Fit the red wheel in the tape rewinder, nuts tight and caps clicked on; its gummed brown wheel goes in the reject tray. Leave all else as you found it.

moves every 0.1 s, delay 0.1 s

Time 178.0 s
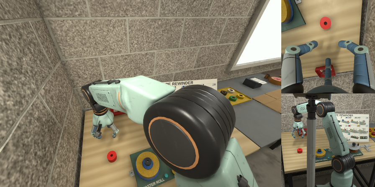C535 R457619336500600500410500544064t500460646i534520646m465520646e516532281

B470491500
B485496500
hold
hold
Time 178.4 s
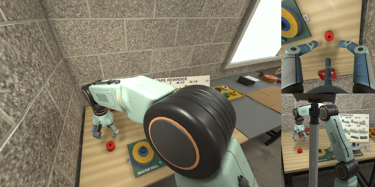C535 R457619336500600501410500544064t500460646i534520646m465520646e517532279

hold
hold
hold
hold
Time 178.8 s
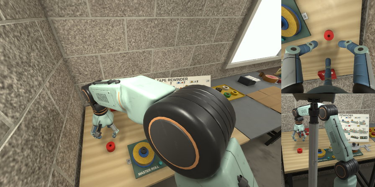C535 R457619336500600500410500544064t500460646i534520646m465520646e517532278

R500501500
R500506500500499500500
R500513501500498500500
R500519502500498500500
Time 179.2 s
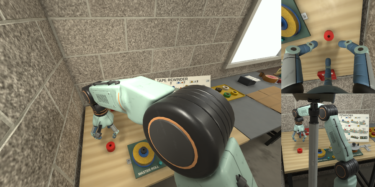C535 R457622336500600500410500543064t500460646i534520646m465520646e517533279

R500523502500498500500
R500525501
R500526500500499500500
R500520500
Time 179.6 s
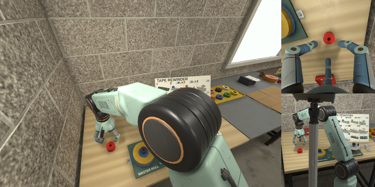C536 R457631336500600500409500541064t500460646i534520646m465520646e515535281

R500512500
R500506499
hold
hold
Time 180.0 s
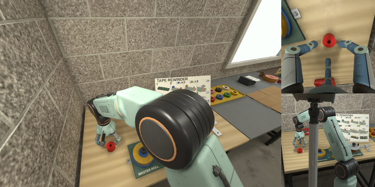C536 R457636336500600500409500541064t500460646i534520646m465520646e514537282

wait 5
R500500501
hold
R500500501
hold
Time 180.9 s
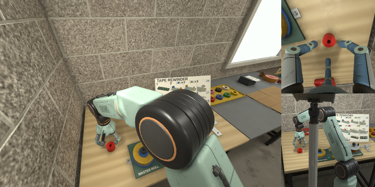C536 R457636337500600500409500541064t500460646i534520646m465520646e514537282

hold
R499508498
R499516496
R499522497
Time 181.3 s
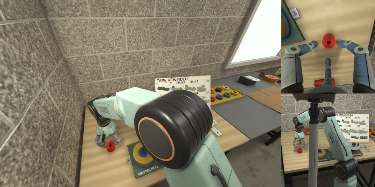C536 R457638336500600500409500541064t500460646i534520646m465520646e513538283

R499525498
R500521499
R500513500
hold
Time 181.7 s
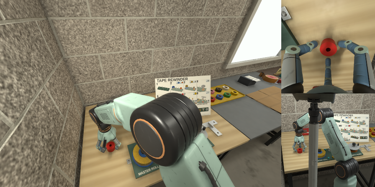C536 R457648335500600500409500541064t500460646i534520646m465520646e511541285

R500501499
hold
R500500500
Rt500504500i496498500m504498500
hold
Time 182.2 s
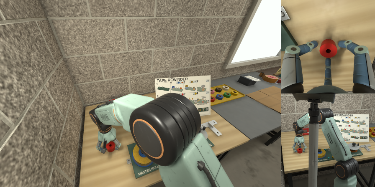C536 R457648335500600500409500541064t500460646i534520646m465520646e511541285

Ri496498500m504498500
Rt500504500i496498500m504498500
Ri496498500m504498500
Rt500504500i496498500m504498500
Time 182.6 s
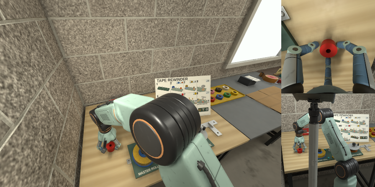C536 R457648335500600500409500541053t500465646i529517646m470518646e511541285

Rt500503500i496498500m504497500
Rt500504500i496498500m504497500
Ri496498500m504498500
Rt500499500i501500500m504498500
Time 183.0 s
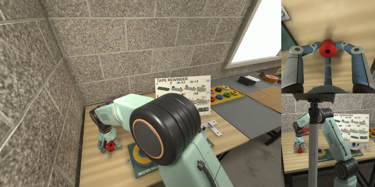C536 R457648335500600500409500541044t500469646i526515647m474515647e511541285

Rt500502500i497497499m504498499
Rt500507498i490494496m509494496
Rt500513496i483491493m514492493
Rt500513495i483491493m515491493
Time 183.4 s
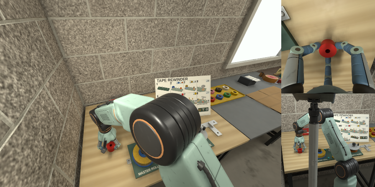C536 R457648335500600500409500541043t500469646i525514646m476514646e511541285

R500499500
R500492500t500512496
R500482500
R500467500
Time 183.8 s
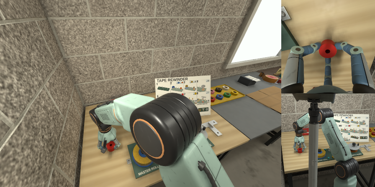C536 R457647335500600500409500541041t500470646i524514646m476513646e511541284

R500455501
R501452501
R504456500500501500500
R518466499
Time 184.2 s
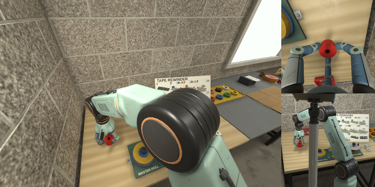C536 R457627335500600500409500541041t500470646i524514646m476513646e516533279

R534478498499502500500
R546489497499503500500
R551495496500504499500
R553496496500504499500
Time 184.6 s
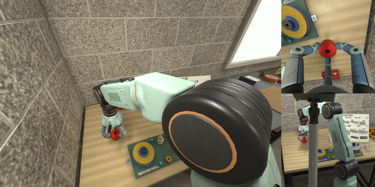C536 R470619335499600500410499543041t500470646i524514646m476513646e525527275

R554496496500504500500
R554497496500504500500
R554497496500503499500
R553497496499503499500
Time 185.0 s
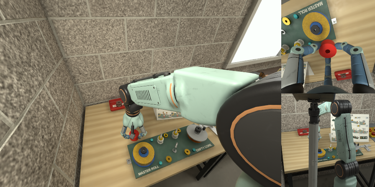C536 R494618333499600500413499549041t500470646i524514646m476513646e538519267

R553496497499504499500i485490493
R554496497500504499500
R554497496500504499500
R554498496500504499500
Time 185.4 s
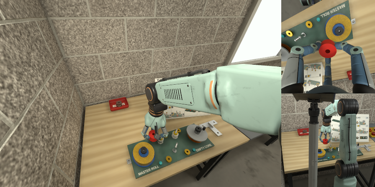C536 R518616331499600500416499554041t500470646i524514646m476513646e546515259

R552500497500504499500
R545506498500503499500
R537511498
R522513499500501499500
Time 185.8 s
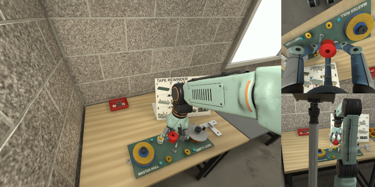C535 R540617330499600500419499558041t500470646i524514646m476513646e550514254

R508512499
R501507500
R500502500
hold
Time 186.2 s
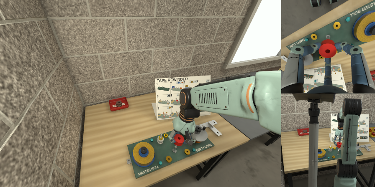C536 R546622329500600500419500559041t500470646i524514646m476513646e551514256

R500500500
hold
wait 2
R500504501
R499508501
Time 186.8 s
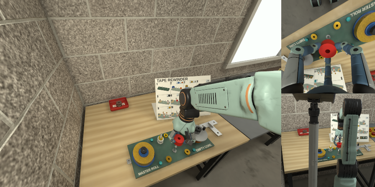C536 R546622330500600500419500559041t500470646i524514646m476513646e551514256

R499510501
R500511501
R500516500
R500522500
